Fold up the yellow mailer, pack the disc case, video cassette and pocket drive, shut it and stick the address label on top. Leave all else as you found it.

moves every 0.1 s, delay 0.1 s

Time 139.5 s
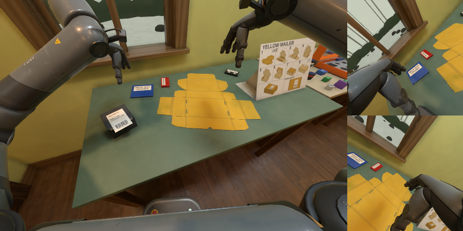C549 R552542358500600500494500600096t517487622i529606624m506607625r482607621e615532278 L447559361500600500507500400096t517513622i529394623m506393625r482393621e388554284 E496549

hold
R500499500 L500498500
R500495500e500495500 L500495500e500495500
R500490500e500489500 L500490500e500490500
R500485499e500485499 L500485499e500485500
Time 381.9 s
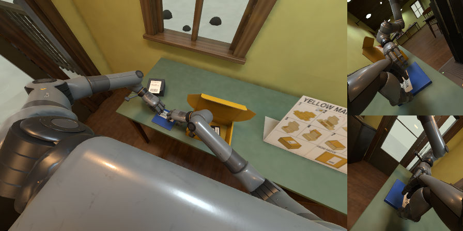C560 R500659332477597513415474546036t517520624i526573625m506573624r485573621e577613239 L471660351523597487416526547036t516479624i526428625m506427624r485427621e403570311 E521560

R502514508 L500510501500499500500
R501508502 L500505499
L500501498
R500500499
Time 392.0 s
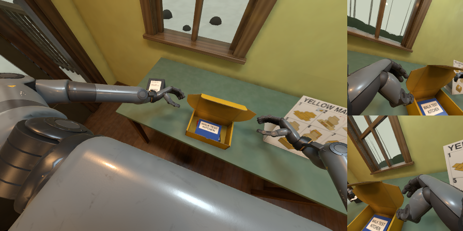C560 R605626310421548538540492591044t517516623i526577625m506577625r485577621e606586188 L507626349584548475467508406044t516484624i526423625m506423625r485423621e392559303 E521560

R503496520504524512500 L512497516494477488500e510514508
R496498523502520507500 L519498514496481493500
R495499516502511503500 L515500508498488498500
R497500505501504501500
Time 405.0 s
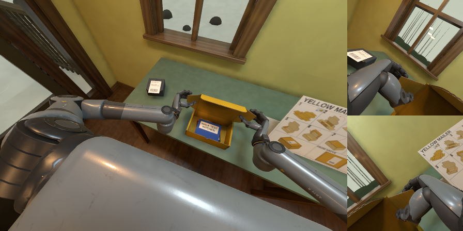C560 R591624322462530588591495541045t517514624i526578624m506574624r485575621e619570200 L522624349587529539539505408042t517482623i526423624m506425625r485423621e407584307 E521560

Rt500502500 Lm500499500r500501500
Li500500501
Lr500502500
hold
Li500501500
hold
R502500499500496500500 L498500501500504500500
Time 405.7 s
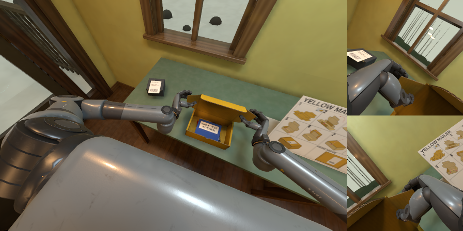C560 R591624322462530588591495541044t517516623i526577625m506577624r485577621e619570200 L522624349588529539539505408044t517484623i526423625m506423625r485423621e407584307 E521560

R509499497501484499500 L492500503501516501500
R515500494500477498500 L485500505501523502500
R517501489498485499500 L479500504500516501500
R519501486 L476501503
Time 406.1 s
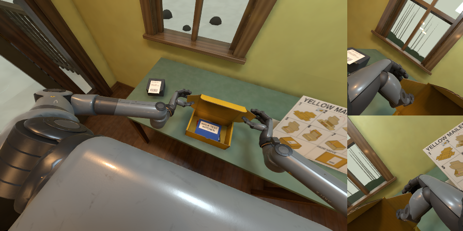C560 R594624321446530578581493559044t517516623i526577625m506577624r485577621e620564198 L519624350593530521520507402044t517484623i526423625m506423625r485423621e401575307 E521560

R521500484 L474501503
R521501484 L474500503
R518501487501500500500 L478500503
R513500491 L484501503
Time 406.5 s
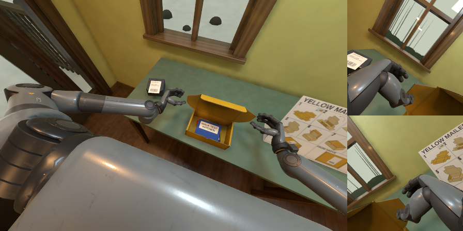C560 R603624314443531576578494562044t517516623i526577625m506577624r485577621e619559193 L508624351594530516515506401044t517484623i526423625m506423625r485423621e394567303 E521560

R506500496 L492501502
hold
hold
R495500505500497500500 L507499501500503501500
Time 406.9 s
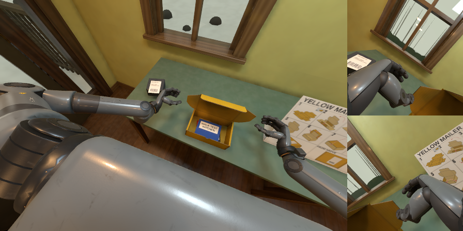C560 R606624312443531576578494562044t517516623i526577625m506577624r485577621e619558191 L504624352594530516515506401044t517484623i526423625m506423625r485423621e392565301 E521560

R489499510500495499500 L514499501500506501500
R487499513499494499500 L517500502500507500500
R487500513499494500500 L517500502500506500500
R484500512500497500500 L519499499
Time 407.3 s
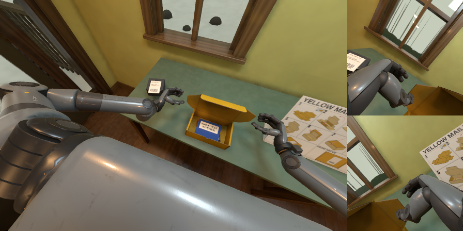C560 R602624315438531572574493567044t517516623i526577625m506577624r485577621e619561193 L509624352595531509508506400044t517484623i526423625m506423625r485423621e394566303 E521560

R481499512 L522499496
R479499513500501500500 L524499495
R480500513 L523499495
R488500508 L514500497500499500500
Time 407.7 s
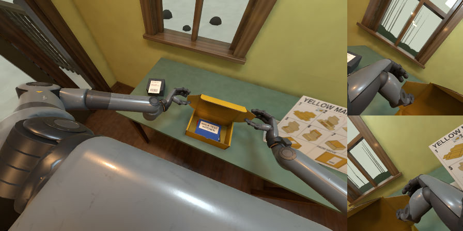C560 R594624321437531571573493568044t517516623i526577625m506577624r485577621e620565197 L519624351595531507505506400044t517484623i526423625m506423625r485423621e399570308 E521560

hold
hold
hold
hold
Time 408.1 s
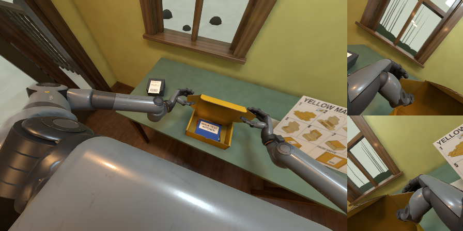C560 R591624323437531571573493568044t517516623i526577625m506577624r485577621e620565199 L522624350595531508506506400044t517484623i526423625m506423625r485423621e401572309 E521560

hold
Rt500505500i499495500m500495500r500495500 L500499501t500495500i499506500m500505500r500505500
R500499500
Rt500505500i499495500m500495500r500495500 Li499506500m500505500r500505500
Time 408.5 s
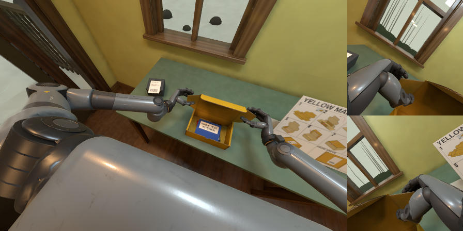C560 R591624323437531571573493568042t517517624i526576625m506576624r485576621e620565199 L522624350595531508506506400042t517483623i526424625m506424625r485424621e401572309 E521560

R500500500t500504500i499494500m500495500r500495500 Lt500496500i499506500m500506500r501506500
R500500500t500504500i499494500m500495500r500495500 Li499506500m500505500r500506500
Rt500504500i499494500m500495500r500495500 Lt500496500i499506500m500506500r501506500
Rt500504500i499494500m500495500r500495500 Lt500496500i499506500m500506500r501506500
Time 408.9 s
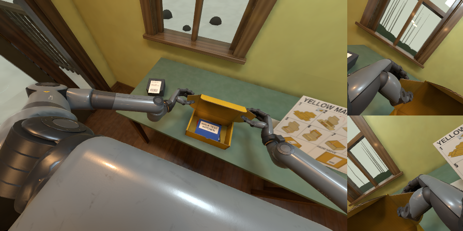C560 R591624323437531571573493568029t517523624i525568625m506569624r485570621e620565199 L522624351595531508506506400029t517478623i525433625m506432625r485431621e401572309 E521560

R500500500500501500500t500504500i499494500m500495500r500495500 Lt500496500i499506500m500506500r501506500
R499500499500505500500t500504500i499494500m500495500r500495500 L500501499500495500500t500496500i499506500m500506500r501506500
R498500499500509501500t500504500i499494500m500495500r500495500 L500501498500491500500t500496500i499507499m500506499r501506500
R499500499500511501500t500505500i499494500m500495500r500495500 L500500498500489499500t500496500i499507499m500506499r501506500
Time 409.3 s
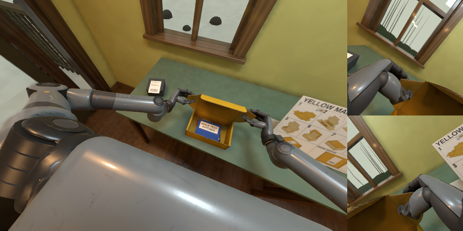C560 R591624323439531573575493566018t517527624i525561625m506563625r486563621e621565199 L522624351595531511509506401017t517473624i525440625m506439625r486439621e402573309 E521560

R499501499501511500500t500505500i499493500m500495500r500495500 L501500498500488499500t500495500i499506500m500505500r500501499
R498500499501511501500t500505500i499494499m500495500r500495500 L501500498499488499500t500495500i500504500m500504500r500500499
R498500499500511501500t500505500i500497499m500495500r500495500 L501499498499489499500t500495500m500504500e509512500
R498500499500510500500t500500499m500495500r500495500 L501500498500490499500t500495500m500504500
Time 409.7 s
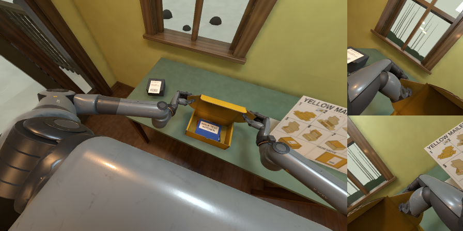C560 R591624323452530583585494552007t517532624i524554625m506557625r486557621e620567200 L522624350592530527526506404005t517468624i524447625m506445625r486442621e404579308 E521560

R498501499500509501500t500505498i500497499m500500499r500499500 L501500498500491499500t500496499i500503499m500501500
R499501499500506501500t501513496i499493497m500499498r500497499 Lt501489496i499508497m500502498r500501500
Rt502520494i499489496m500498498r500496498 L500500500500498500500t502482493i499512495m500504497r500502499
R500500500t502521493m500496498 L500500501t503481493
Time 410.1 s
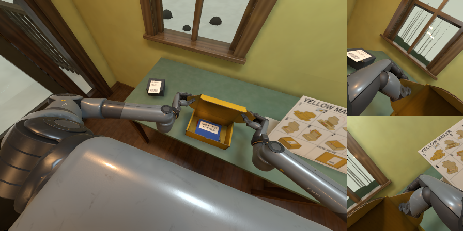C560 R591624323463529588591495541003t517533623i524551624m506554624r487556622e619570201 L522624350588529537537505407002t517466624i524449624m506447625r486442621e407583307 E521560

Lt503481493i499510496m500505498r500502499
Lr500501500
Ri499491496
R499500499500503500500t503519493 L499500499500497500500
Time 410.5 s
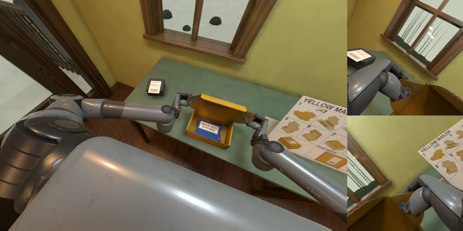C560 R590624323462529588591495541000t516535623i524550624m506553623r487555621e619570201 L523624350588529538538505408000t517465623i524450624m506448624r487443620e408583307 E521560

R497501496500508500500 L499500495500492500500
R494501494500512501500 L500501492500487499500
R491501493500514501500 L501501490500486499500
R489501493501513501500 L503501489500487499500
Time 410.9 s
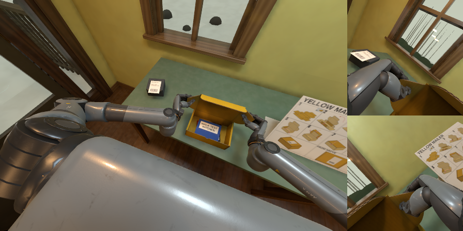C560 R589624321472529591595495531000t517535623i524550624m506553623r487555621e618574201 L522624348584529547547504412000t517465623i524450624m506448624r487443620e410588305 E521560

R487501495501511501500 L506500489500489499500
R485501497500509501500 L509500488500491499500
R483501499500508501500t502516494m500496498r500495498 L511500488500492499500t503483494r500502499e522517496
R481501501501506501500 L514500488499493499500
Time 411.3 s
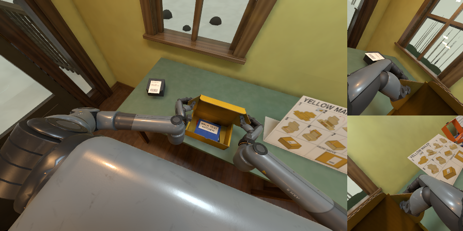C560 R586624319488529595599496514000t517538623i524552624m506553623r487554621e613584202 L523624344575528560562504422000t517463622i524449624m506447624r487443620e417597302 E521560

R481501504501505501500i499488495r500497499 L516500490499495499500t503485495i499513495r500501500
R484500505500503501500 L515500492500498500500t502484494i499512495
R487500505 L513500494500500500500
R490501505t501513495i499486495 L511500496t500486495i499516494m500507497
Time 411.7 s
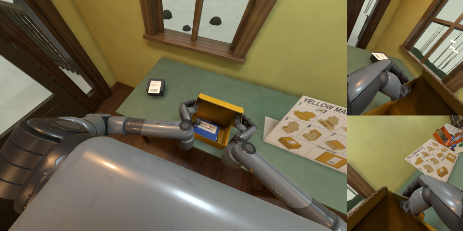C560 R581624319497528596600496504000t518538622i524554625m506553623r487551620e608592204 L527624341568528568570504429000t518462623i524445626m506446625r487445620e426603300 E521560

R491501505t501515494i499485494m500496499 L510500497t500485494m500507497
hold
hold
hold
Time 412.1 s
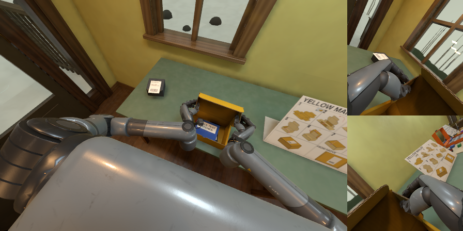C560 R580624319499528596600496503000t518540622i524557626m506555624r487552620e607593205 L528624341566528569571504430001t519461622i524443627m506445625r487445620e428604300 E521560

R494501504500496501500t500509497i499489497m500496499 L507501498500505499500t500490497i499512496m500505498
R495501504500495501500t500502499i500497499m500499499 L505501498500507500500t500498499i500503499m500501499
R498501503500494501500t500499500i500501500m500501500r500501500 L503500499499508500500t500501500i500499500m500499500r500499500
R500501501500493500500t500498500m500501500r500502500 L500500500499508500500t500502500m500499500r500498500
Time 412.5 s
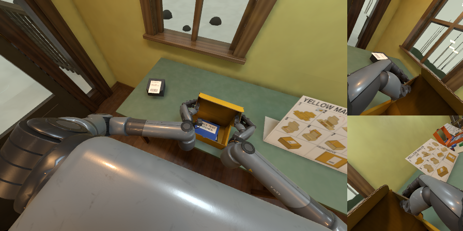C560 R580624319496528596600496505002t518539622i524559627m506556624r487552620e608592204 L528624341569528567569504428003t519462622i525441627m506443626r487445620e426603300 E521560

R503501496500492500500t500498500i500501500m500502500r500502500 L494501499500509500500t500502500i500500499m500499499r500497500
R504501491500491500500t500497500i500501499m500502500r500503500 L489502496501510500500t500503500i500500499m500498499r500497500
R504501483499492500500t500492500i501509499m500507499r499506500 L484501490500508500500t499507500i501493498m500493499r499493500
R505501476500493499500t499486501i501513499m500512500r499513500 L481501485500507501500t499514501i501486498m500489500r499489501
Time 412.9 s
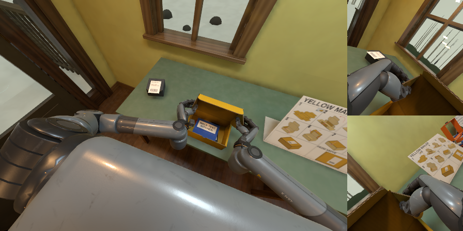C560 R581625316485528595599496517007t518537622i525560626m506559624r487556620e612585200 L524625339576528558560504420009t519465622i525439626m506440625r486441620e419599301 E521560

R508501471500492499500t499482501i501515499m500516500r498519500 L476501484501509501500t499518501i502482497m500484499r499486501e470476499
R511501472500487499500t499480501i501514499m500517501r498519500 L472502487501513501500t499520501i502484499m500483499r499484501
R520500483500479499500t499480500i501515499m500517500r498518500 L473501501501521501500t499520500i501486500m500483499r498482500
R528499494500472498500t500481500i502516500m500517500r498517501 L476501515501528501500t499520500i501487501m500484500r498481500
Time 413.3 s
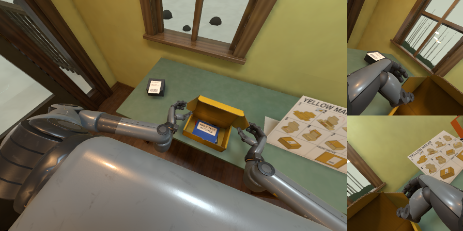C560 R585625304469529591594495534046t517516624i526578625m506578625r485577621e617570193 L514626333585529544544505411048t517485624i527420624m506422624r485424621e405588301 E521560

R529499502500471498500t500481500i502517500m500518500r498517500 L480500521501529502500t500518500i501485500m500483500r498482500
R526499506499473498500t500482499i501514501m500518500r498517500e504475505 L485499522501528502500t500518498i502484500m500483500r498482500
R522499506499475498500i501512499 L489498519501526502500m500487500r499489500
R518499505499477498500t500495499r499508500 L490499516501523502500t500505499i501494499r499493499
